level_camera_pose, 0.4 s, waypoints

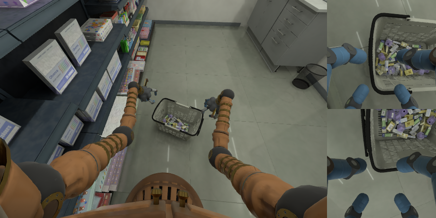R 379 912 624, -12 97 23, -32 -26 91, 70, tips 0 -45 179, 45 0 179, 0 45 179, -45 0 179. L -112 918 781, 37 85 38, 82 -49 30, 69, tips 0 45 179, 44 0 179, 0 -44 179, -44 0 179. Camera 1444, 0 82 58, 100 0 0
R595728406488597523468474591070t500500500i500500500m500500500r500500500 L472730445537585538582451530069t500500500i500500500m500500500r500500500

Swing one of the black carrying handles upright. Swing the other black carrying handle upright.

R595752406488597523468474591070 L472754445537585538582451530069
